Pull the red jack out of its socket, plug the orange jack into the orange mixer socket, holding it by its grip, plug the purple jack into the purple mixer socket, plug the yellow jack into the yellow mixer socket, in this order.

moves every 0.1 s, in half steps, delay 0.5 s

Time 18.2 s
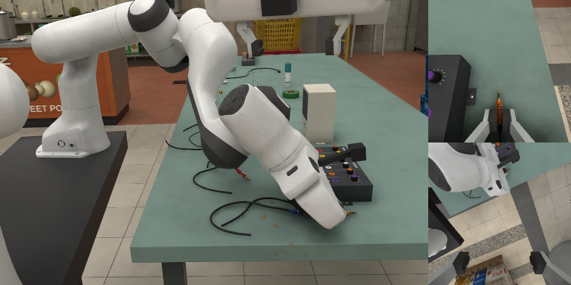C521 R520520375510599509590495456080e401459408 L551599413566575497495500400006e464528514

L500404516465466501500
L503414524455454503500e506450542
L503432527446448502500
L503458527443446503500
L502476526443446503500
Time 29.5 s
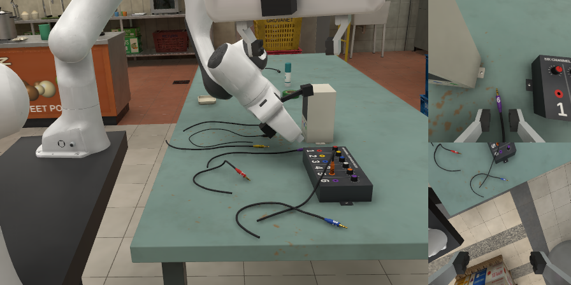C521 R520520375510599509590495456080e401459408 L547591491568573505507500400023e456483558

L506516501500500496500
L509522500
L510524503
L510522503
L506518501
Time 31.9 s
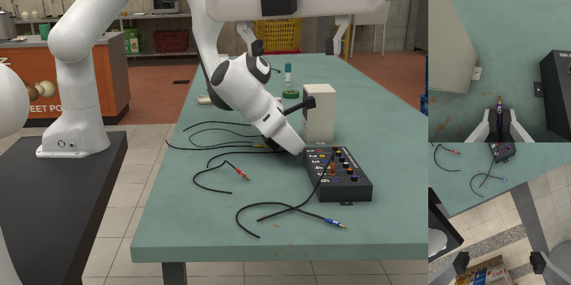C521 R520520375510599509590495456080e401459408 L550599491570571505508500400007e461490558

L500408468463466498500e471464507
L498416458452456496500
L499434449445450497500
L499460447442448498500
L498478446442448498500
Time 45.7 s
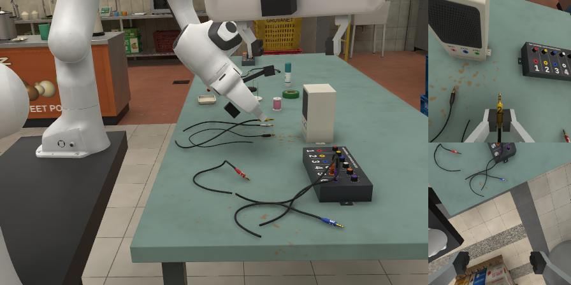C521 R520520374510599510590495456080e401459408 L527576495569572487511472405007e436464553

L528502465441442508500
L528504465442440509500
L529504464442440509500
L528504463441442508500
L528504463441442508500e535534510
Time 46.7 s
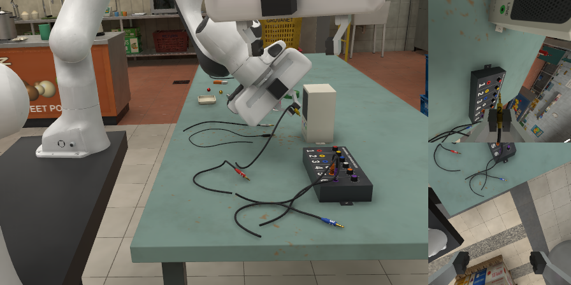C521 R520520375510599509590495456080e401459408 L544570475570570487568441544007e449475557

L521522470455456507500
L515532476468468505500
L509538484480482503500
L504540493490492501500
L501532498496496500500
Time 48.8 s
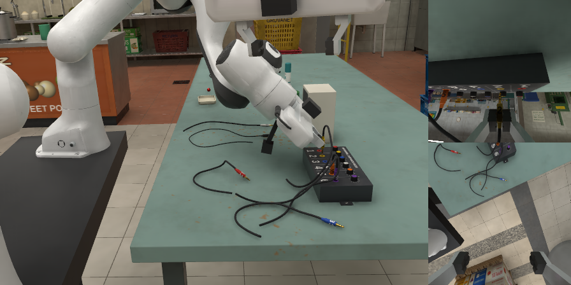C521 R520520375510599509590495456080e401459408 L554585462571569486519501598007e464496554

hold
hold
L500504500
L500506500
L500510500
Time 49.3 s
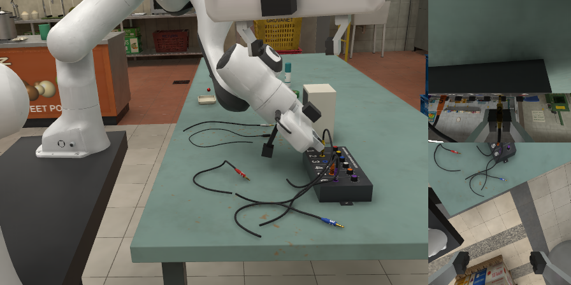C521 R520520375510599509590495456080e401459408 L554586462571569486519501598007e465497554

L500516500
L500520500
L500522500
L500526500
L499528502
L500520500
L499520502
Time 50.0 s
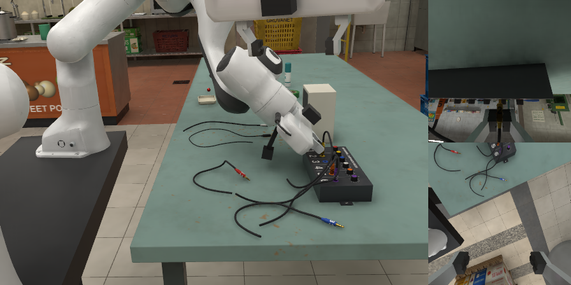C521 R520520375510599509590495456080e401459408 L554588462571569486519501598007e465498554

hold
hold
L498516499500500504500
L498510499
L500504500
L499498502
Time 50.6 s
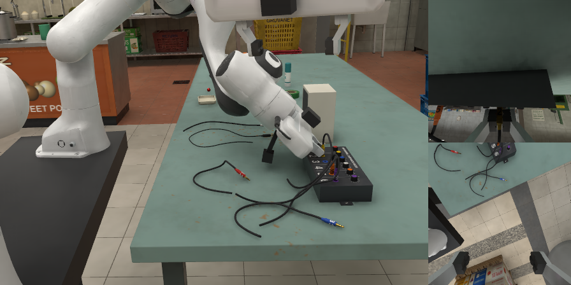C521 R520520375510599509590495456080e401459408 L554589462572568485519501598007e466499553

hold
hold
L498498499500500500511
hold
hold
hold
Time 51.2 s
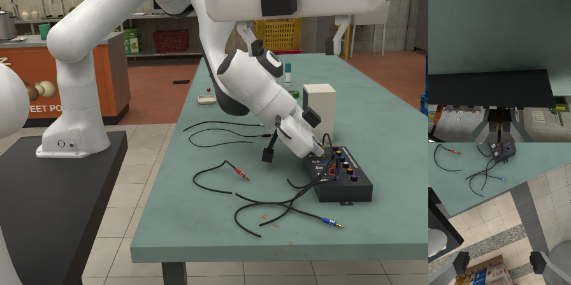C521 R520520375510599510590495456080e401459408 L554589462570570485519502598007e466499553

hold
L502500501
hold
hold
hold
L487494502
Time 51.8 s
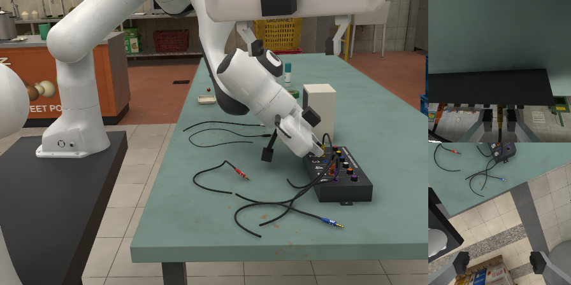C521 R520520375510599509590495456080e401459408 L554589462570570485519502598018e466498553

L469486506
L449470510
L436458513503502499500
L443444512509508500500
L459438505516516500506
L480446491529526498500
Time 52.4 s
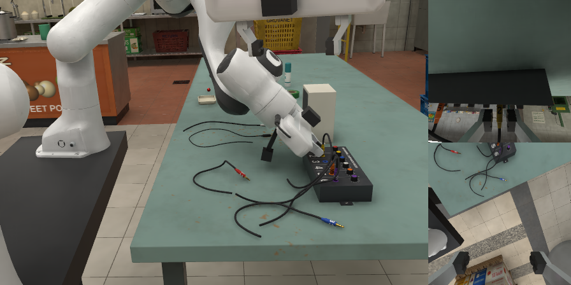C521 R520520375510599510590495456080e401459408 L552588462570570485519502598018e464495554

L494462474539538496500e485482485
L500480454549550495500e502502476
L501494441554556493500e510512465
L499496424557560492500e515520456
L499496419557560492500
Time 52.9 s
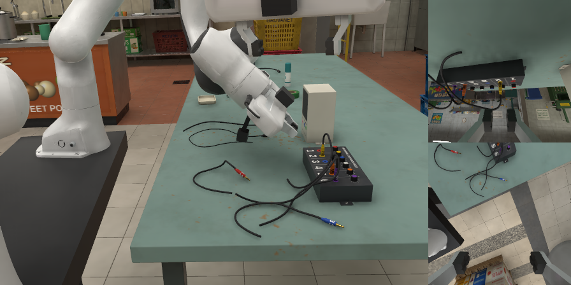C521 R520520375510599510590495456080e401459408 L538575465570570485528492596018e453479555

L500498418555560492500
L497498414555562492500
L499498415555562492500
L499496415552562492500
L499496415552562492500e512542449
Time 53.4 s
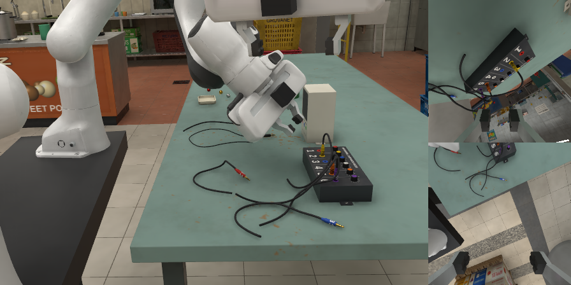C521 R520520375510599509590495456080e401459408 L538571449567573485567450555024e456483546

L498496417550562491500e510544448
L498498428550564491500e504540452
L500498443550564491500e500534459
L502498460549564490500e500526470
L503502474549566490500
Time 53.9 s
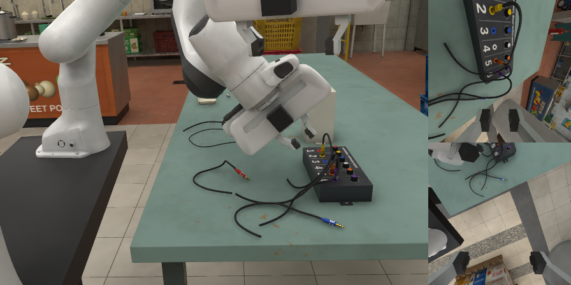C521 R520520375510599509590495456080e401459408 L537570424563577486571437469024e460493531

L507516488548564492500
L508534493547562494500
L513552493540554494500
L516566493531544494500
L515568494520530497500
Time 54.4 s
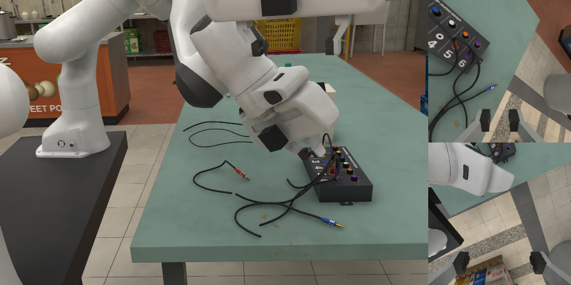C521 R520520375510599509590495456080e401459408 L537570410560579486532460414024e460501521

L514560496511516497500
L508540498504506497500
L504526497
L504508500e504514502
hold
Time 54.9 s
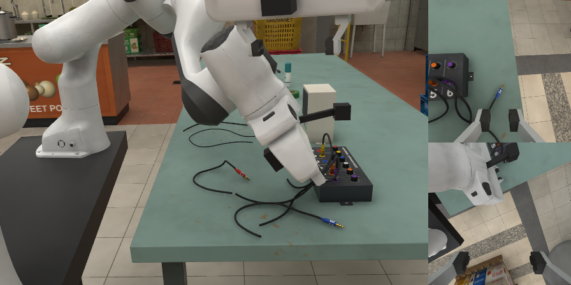C521 R520520375510599509590495456080e401459408 L540583408557581487481497402024e462512516

L500500500
hold
hold
L503504504499502497500
L504506505498502495500
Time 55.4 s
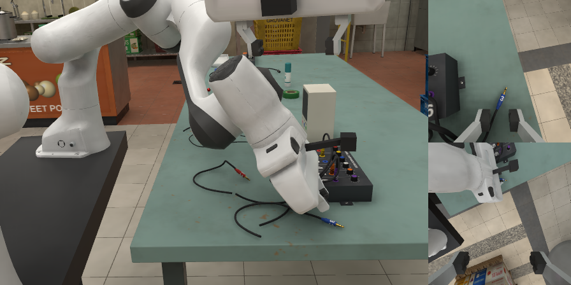C521 R520520375510599509590495456080e401459408 L542591407557581487477500403024e462517515

L507512504
L507516499499502497500
L508524498
L509526496
L506522494
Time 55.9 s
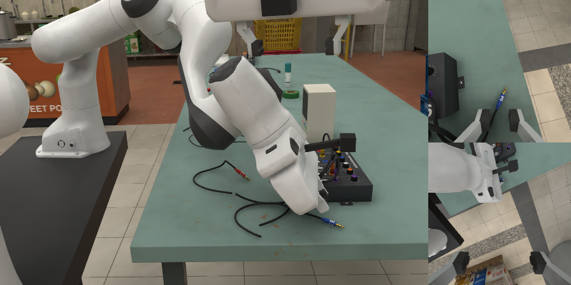C521 R520520375510599510590495456080e401459408 L542591408558580486476500403024e463517515

L503518495
L504514497
L504508497
hold
hold
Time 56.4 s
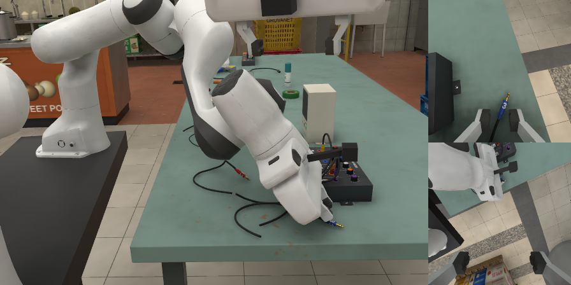C521 R520520375510599509590495456080e401459408 L545597407559579485475500403024e462522513

L500500500500500500476
hold
hold
hold
hold
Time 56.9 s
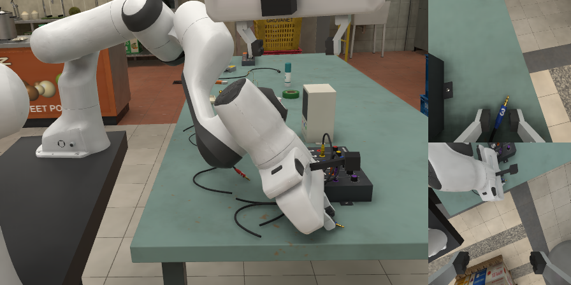C521 R520520375510599509590495456080e401459408 L545599406559579485475500403024e462524512

hold
hold
hold
L497498501
L494496506
L487496511
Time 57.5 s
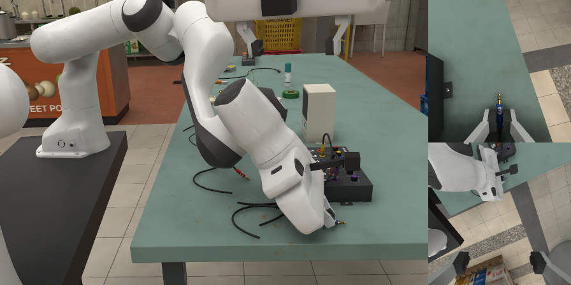C521 R520520375510599510590495456080e401459408 L545599406559579485475500403007e462524512

L480498516
L471498523500506500500
L467498527500510500500
L469500526502512501500
L476502519501514503500
L486504513501512503500
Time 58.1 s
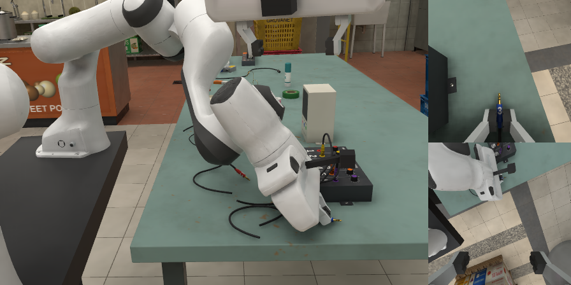C521 R520520375510599510590495456080e401459408 L542599409560579484475500403007e463520515

L493504508
L496504503500502500500
hold
hold
hold
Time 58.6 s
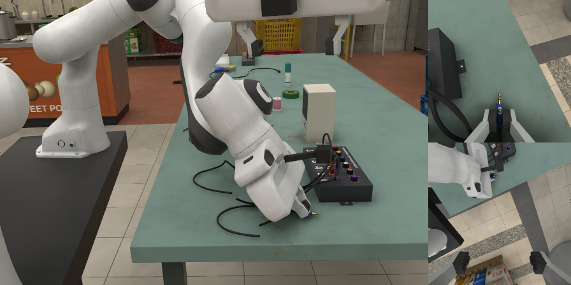C521 R520520375510599510590495456080e401459408 L535599414558579478464500407007e464512522

L500500500500500500511
hold
hold
hold
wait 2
L497492501
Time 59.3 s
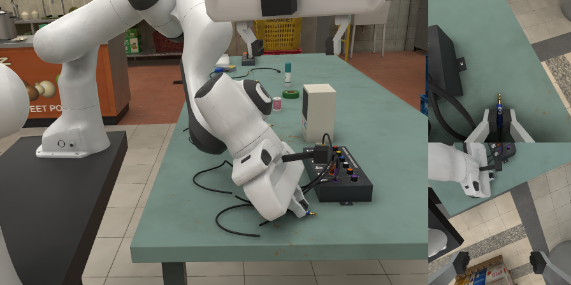C521 R520520375510599509590495456080e401459408 L535599415557579477464500407007e465512522

L493484501
L489468503e498478515
L485456506500500500540
L488446509500498500540
L482440508500498500540
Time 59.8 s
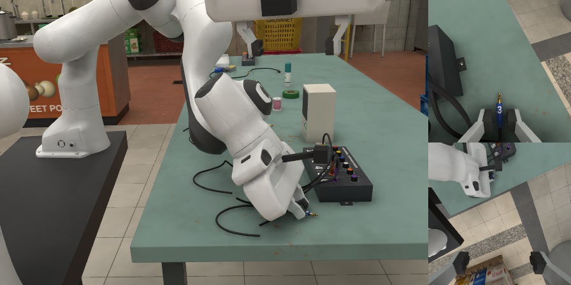C521 R520520375510599509590495456080e401459408 L535599415557579477464500407018e464511523

L471426520500496500540
L455414532501492498540
L435414544499490497540e454406541
L422426550499488497524e442406543
L428444552501488498500
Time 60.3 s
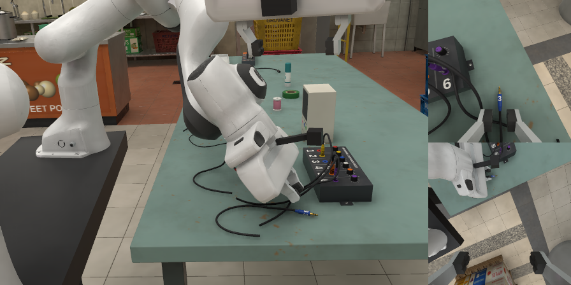C521 R520520374510599510590495456080e401459408 L531588416558578478464500407018e462501527

L438462541501490498500
L458484530501492498500
L476496519
L489500508
L498500504502498501500
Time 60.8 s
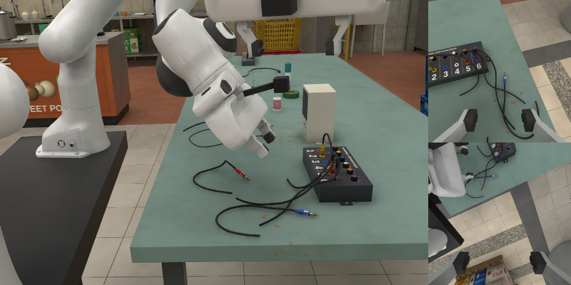C521 R520520375510599510590495456080e401459408 L515567427562576481472499404058e449476537

hold
hold
hold
hold
hold
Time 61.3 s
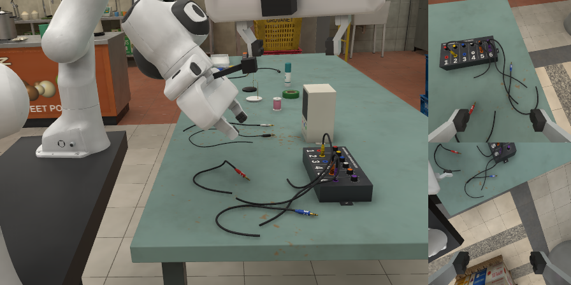C521 R520520375510599510590495456080e401459408 L507563433564575484477500403080e442470538

hold
hold
hold
hold
hold
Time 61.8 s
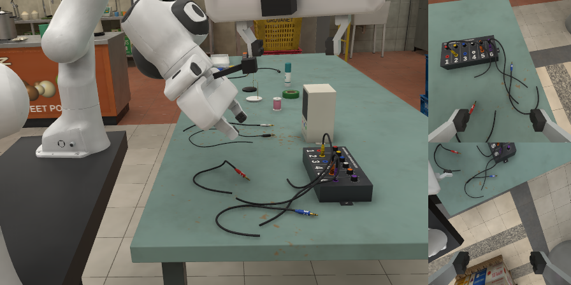C521 R520520375510599509590495456080e401459408 L507563433564575485477500403080e443470538

hold
hold
hold
hold
hold
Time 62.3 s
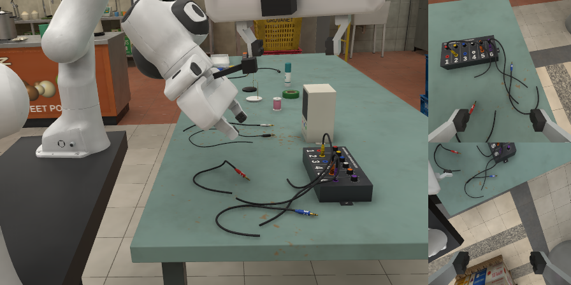C521 R520520375510599509590495456080e401459408 L507563433564575485477500403080e443470538

done
